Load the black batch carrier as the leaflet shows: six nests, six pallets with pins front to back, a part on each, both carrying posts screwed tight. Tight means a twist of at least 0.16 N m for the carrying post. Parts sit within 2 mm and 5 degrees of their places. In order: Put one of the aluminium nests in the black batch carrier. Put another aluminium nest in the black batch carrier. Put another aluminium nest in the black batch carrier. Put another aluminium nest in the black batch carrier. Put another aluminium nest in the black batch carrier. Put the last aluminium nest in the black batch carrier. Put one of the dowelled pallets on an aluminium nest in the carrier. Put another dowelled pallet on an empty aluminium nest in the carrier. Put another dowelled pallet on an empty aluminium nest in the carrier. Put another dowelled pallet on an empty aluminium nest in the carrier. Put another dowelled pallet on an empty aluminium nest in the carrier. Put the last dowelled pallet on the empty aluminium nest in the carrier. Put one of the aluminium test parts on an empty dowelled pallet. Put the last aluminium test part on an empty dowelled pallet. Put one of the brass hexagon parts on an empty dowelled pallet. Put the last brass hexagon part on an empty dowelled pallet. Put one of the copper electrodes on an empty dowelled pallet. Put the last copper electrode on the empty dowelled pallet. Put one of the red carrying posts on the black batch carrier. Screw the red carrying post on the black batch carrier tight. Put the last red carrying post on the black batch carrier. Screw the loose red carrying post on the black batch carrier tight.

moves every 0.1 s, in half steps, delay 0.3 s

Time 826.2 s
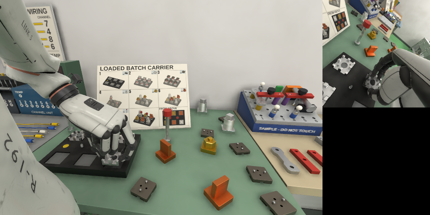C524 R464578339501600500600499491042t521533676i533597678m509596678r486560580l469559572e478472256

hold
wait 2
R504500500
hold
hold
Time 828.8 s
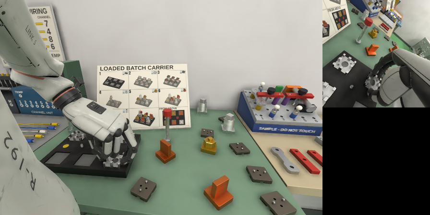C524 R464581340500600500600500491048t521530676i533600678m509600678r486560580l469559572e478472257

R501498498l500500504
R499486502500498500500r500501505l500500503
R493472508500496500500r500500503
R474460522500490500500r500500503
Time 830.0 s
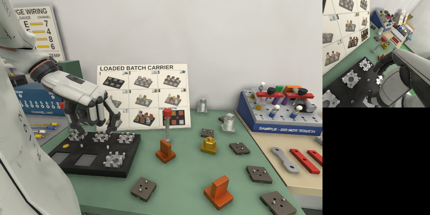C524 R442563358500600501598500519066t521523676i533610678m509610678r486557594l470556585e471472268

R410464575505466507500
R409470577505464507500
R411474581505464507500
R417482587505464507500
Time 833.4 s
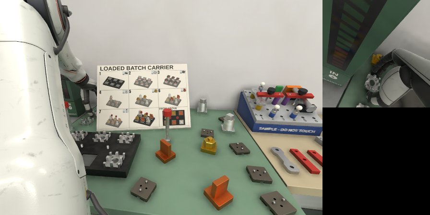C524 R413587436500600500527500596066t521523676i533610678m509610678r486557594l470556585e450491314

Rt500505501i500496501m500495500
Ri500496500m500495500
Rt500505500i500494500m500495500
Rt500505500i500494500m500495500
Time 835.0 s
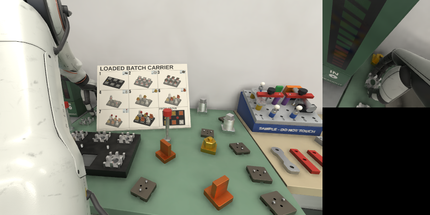C524 R413587436500600500527500596042t522535676i533598678m509599678r486557589l470556580e450491314

R499472493498496499500
R491462475499480493500r499501496l500501497
R483456452500464484500
R483450436501456482500r499501497l500501497
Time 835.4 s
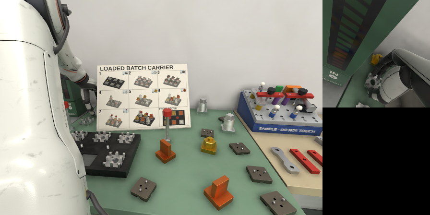C524 R413585436500600499527501596042t522535676i533597678m509598678r486557585l470557576e451490313

R487446429499452481500
R496440422498448483500r500502498l500501498
R502438419498448487500
R515440417496450491500
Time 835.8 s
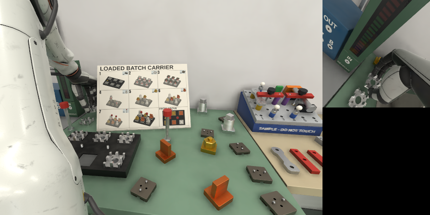C524 R410574423514599502495499600042t522535676i533597678m509598678r486558581l469559573e454482301

R527446414494452494500r500502499
R542458418493456501500
R557470419491460504500
R562486422490464506500
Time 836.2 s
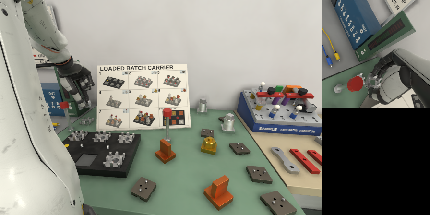C524 R412563408521598508461501592042t522535676i533597678m509598678r486560580l469559572e461476287

R560498421489464508500
R556508417489464508500
R551518409489462508500
R546528402487460507500
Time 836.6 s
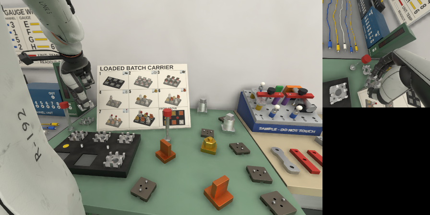C524 R425558388515598509432504573042t522535676i533597678m509598678r486561579l469559572e473472265

R541534399487460507500
R535538400487460507500
R532542401487460507500
R530544405487460507500
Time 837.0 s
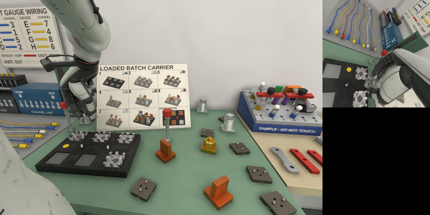C524 R434564367507599507413503549042t522535676i533597678m509598678r486561579l469559572e475473252

R526542413487464507500
R519538433486472504500
R512530463490484501500
R507522483
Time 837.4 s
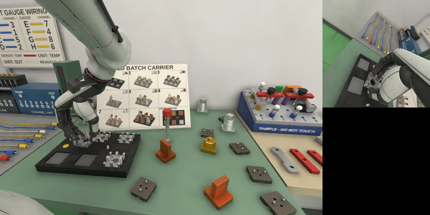C524 R440573347500600503402500521042t522535676i533597678m509598678r486561579l469559572e474474245

R503510495496498500500
hold
R502498501498500499500
hold
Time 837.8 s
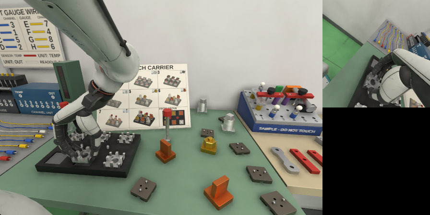C524 R441578341499600500401499514042t522535676i533597678m509598678r486561579l469559572e473474246

R501502498
R502508501
R502510501
R502508501
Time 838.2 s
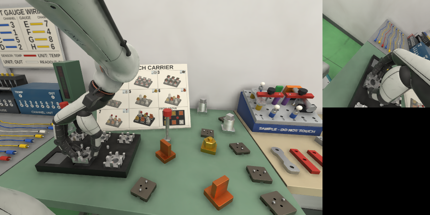C524 R441578341500600499401500514042t522535676i533597678m509598678r486561579l469559572e473474247

R503506499
R503510499
R500510500
hold
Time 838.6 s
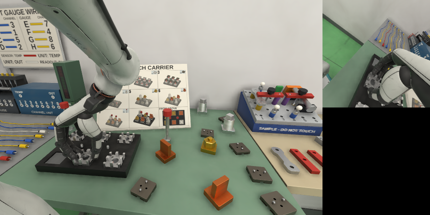C524 R441580341500600499401500514042t522535676i533597678m509598678r486561579l469559572e473473249

hold
R503502499
R503500499t501511498i500495499m500496499r499499502l501499502
Rt500499500i500505500m500504500r500497509l501498504
R503498499t500489500i501511500m500510500r500497507l501498508
Rt500487500i500512500m500511500r500498510l501498506
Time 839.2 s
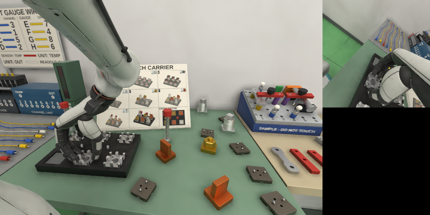C524 R441581341500600499401500514042t521535676i533597678m509599678r486561579l469559572e473473249

R500498500t500489500i500509500m500509500r500499507l500499503
Rt500496500i500503500m500503500r500499506l500500502
Rl500500502
Rm500499500r500500501l500500502
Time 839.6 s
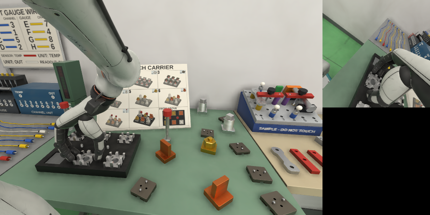C524 R441581341500600499401500514063t521525677i534609678m509609678r486557590l470556580e473473249

Rl500500502
Rl501500502
R500500500l501500502
hold
Rl500499501
hold
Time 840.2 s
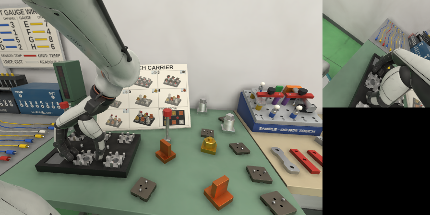C524 R441581341500600499401500514067t521522676i534610678m509610678r486557594l470556583e473473249

hold
R502484501
R502466501
R502438508
R500418521500502500500
R499410547503504499500
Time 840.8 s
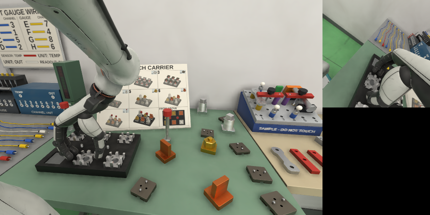C524 R441579342500600499401500514067t521522676i534610678m509610678r486557594l469555584e473473249

R496418573504504497500
R489434597505504498500
R484456606505506498500
R475472614507508499500
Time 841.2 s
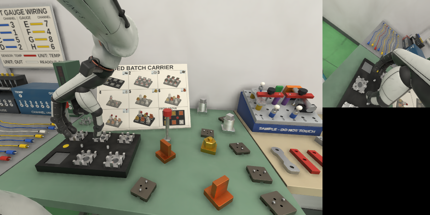C524 R441561349500600501401500516067t521522676i534610678m509610678r486557594l469555584e473474247

R465486611509508500500
R456494611512508500500
R448496606512508500500
R439498601512508500500
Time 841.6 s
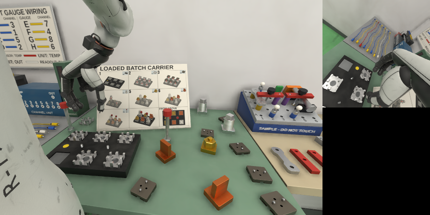C524 R435552376502600505402501521067t521522676i534610678m509610678r486557594l469555584e473472269

R433502595514506499500
R427510585513506501500
R430524571511506501500
R446558552509506500500
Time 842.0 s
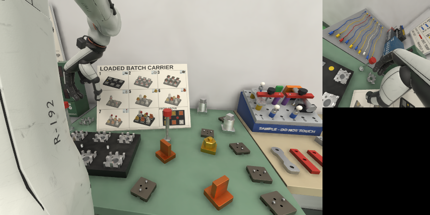C524 R422552399505599510404502526067t521522676i534610678m509610678r486557594l469555584e470475288

R463588534509504500500
R480600516
R492596507
R497570501
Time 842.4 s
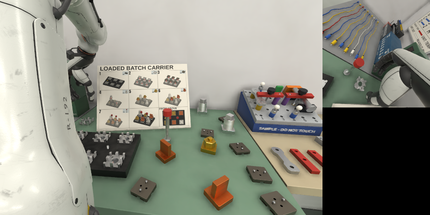C524 R410561411506599513405502530067t521523676i534610678m509610678r486557594l469555584e465479298

R499544497
R502518497
hold
hold
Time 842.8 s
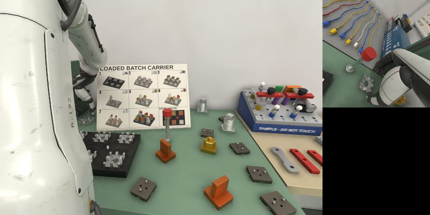C524 R408579413506599515405501530067t521523676i534610678m509610678r486557594l469555584e463482303

hold
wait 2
R502498497
hold
hold
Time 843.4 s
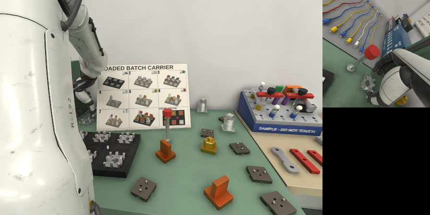C524 R408581413506599516405501530067t521523676i534610678m509610678r486557594l469555584e463482304

R503510495
R501522494
R502528497
R501524498502500501500
R502512497
R502502497
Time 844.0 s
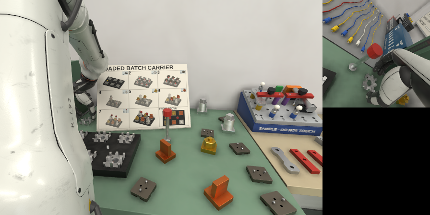C524 R408584413506599516405501530067t521523676i534610678m509610678r486557594l469555584e463482305

hold
hold
Rt500505500i500495500m500495500
hold
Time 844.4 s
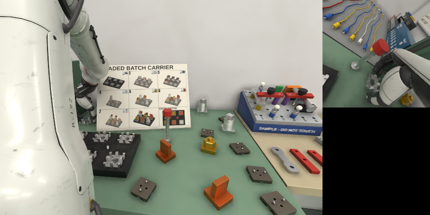C524 R408587413505599516405500530067t521523676i534610678m509610678r486557594l469555584e463483305

Rt500505500i500495500m500495500
Rt500504500i500495500m500495500
Rt500504500i500495500m500495500
Ri500495500m500495500
Rt500504500i500495500m500495500
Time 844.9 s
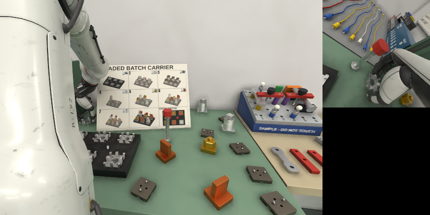C524 R408587413505599516405500530056t522528677i534605678m509605678r486557594l469555584e463483305

Rt500504500i500495500m500495500
Rt500499500i500495500m500501500
Rt500503500i500499500m500499500
Rt500510498i499497499m500496498r500501497l501501498
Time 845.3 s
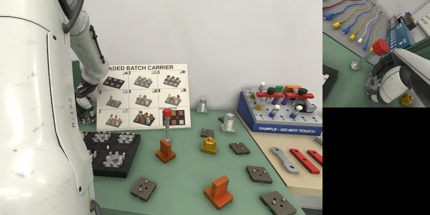C524 R408587413505599516405500530046t522531677i534599678m509599678r486557594l469555584e463483305

Rt501518497i499495499m500492498r500500496l501501496
Rt501518496i499493498m499491497r500500496
Rt501518496i499491498m499490497r500500496l501501496
Rr500500496l501501497
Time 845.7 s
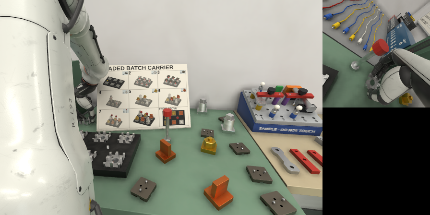C524 R408587413505599516405500530044t521532677i533597678m509598678r486557592l470556583e463483305

R501490498r500500496l501501497
R501474498r500501496l500501497
R502446497
R503416495r499501496l500501497
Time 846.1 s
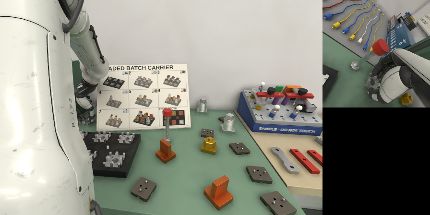C524 R408587413505599516405500530042t522534676i533597678m509598678r486557587l470557578e463483305

R503392495
R501380489r499501497l500501497
R504378477498498499500
R506380460r500502498
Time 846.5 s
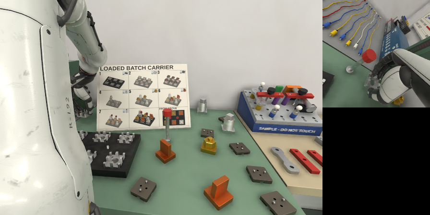C524 R408573412505598517405500530042t522534676i533597678m509598678r486558583l470558575e464481301

R510408432499496502500
R514448402499494502500
R518482382498494499500r500502499
R519494373498494499500
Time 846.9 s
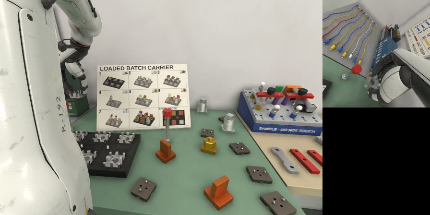C524 R409548406505598517404500529042t522534676i533597678m509598678r486559580l469559573e466477293

R518502370498492499500
R518508375497492498500
R518524377494492499500
R518540382496492500500
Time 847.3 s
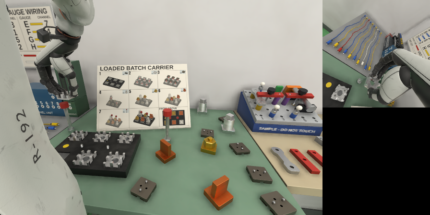C524 R412544381503598519403499525042t522534676i533597678m509598678r486561579l469559572e472472270

R514564398496494500500
R513588416497496498500
R509604439497496498500
R506602464
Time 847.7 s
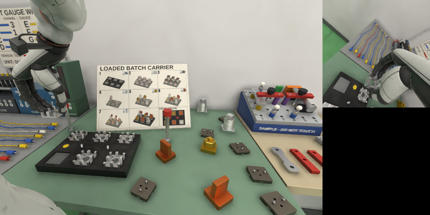C524 R416550355502598519402499519042t522534676i533597678m509598678r486561579l469559572e479474247

R505588482
R503558495
R502530497
R501512498
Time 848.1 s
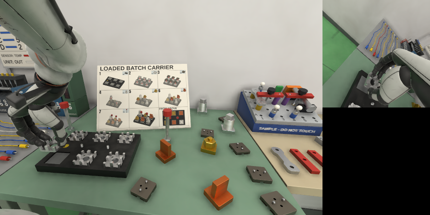C524 R417572343503598518402500517042t522534676i533597678m509598678r486561579l469559572e483476239

hold
hold
hold
hold
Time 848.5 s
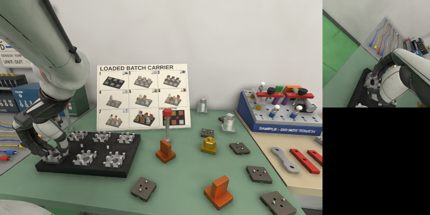C524 R417579343503598517402500517042t522534676i533597678m509598678r486561579l469559572e482475242

R502498501
R501498503t500516497m500491498
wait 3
R503504499502500501500
R504508497504500500500
R504506497
